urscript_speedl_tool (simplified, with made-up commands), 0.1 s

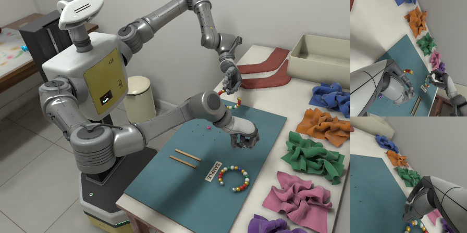R 158 717 648, 6 100 -5, 99 -7 -9, 0, tips 18 40 122, 19 63 123, 7 47 70, -11 45 62. L 135 647 891, -45 7 -89, -55 -81 21, 1, tips 17 -38 134, 17 -63 135, 7 -49 68, -11 -47 60. Camera 786, -7 65 76, 99 11 0

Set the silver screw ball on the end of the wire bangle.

right: speedl(in_tool([0.143, -0.011, -0.083, -0.32, -0.19, -0.58]), a=5)
right: rq_move(255)
right: set_thumb([0.000, 0.000, 0.000])
right: set_index([0.000, 0.000, 0.000])
right: set_middle([0.000, 0.000, 0.000])
right: set_ring([0.000, 0.000, 0.000])
left: speedl(in_tool([0.000, 0.000, 0.000, 0.00, 0.00, 0.00]), a=5)
left: rq_move(255)
left: set_thumb([0.000, 0.000, 0.000])
left: set_index([0.000, 0.000, 0.000])
left: set_middle([0.000, 0.000, 0.000])
left: set_ring([0.000, 0.000, 0.000])
